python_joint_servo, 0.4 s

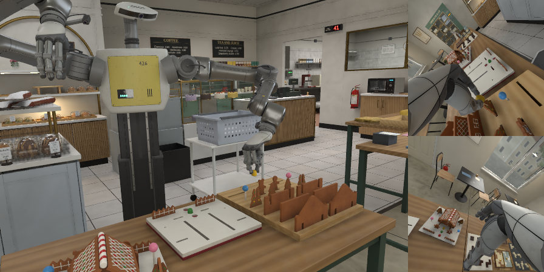R joints 87 70 -56 106 -103 86 -124, 602 -199 1323, 0 0 -100, 100 0 0, 104, tips 9 -10 133, 25 112 135, 7 113 135, -11 113 131. L joints 10 84 -34 117 99 -37 -52, 480 408 955, 13 0 -99, -36 93 -4, 5, tips 16 -35 134, 17 -63 135, 7 -49 70, -11 -45 62. Torso joints 862. Base. Camera 1492 -14 1298, -96 22 -19, 23 97 -4
right.servo_j([1.519, 1.217, -0.977, 1.850, -1.806, 1.500, -2.171])
right.gripper.move(0.104)
right.move_thumb(0.009, -0.010, 0.133)
right.move_index(0.025, 0.112, 0.135)
right.move_middle(0.007, 0.113, 0.135)
right.move_ring(-0.011, 0.113, 0.131)
left.servo_j([0.180, 1.460, -0.598, 2.046, 1.730, -0.645, -0.903])
left.gripper.move(0.005)
left.move_thumb(0.016, -0.035, 0.134)
left.move_index(0.017, -0.063, 0.135)
left.move_middle(0.007, -0.049, 0.070)
left.move_ring(-0.011, -0.045, 0.062)
torso.move(0.862)
base.move(0.000, 0.000, 0.000)

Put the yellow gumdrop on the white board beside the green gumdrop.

right.servo_j([1.519, 1.218, -0.977, 1.850, -1.805, 1.500, -2.171])
left.servo_j([0.303, 1.243, -0.735, 2.178, 1.215, -0.712, -0.414])
left.gripper.move(0.000)
left.move_thumb(0.017, -0.043, 0.132)
left.move_index(0.018, -0.056, 0.133)
left.move_ring(-0.011, -0.045, 0.063)
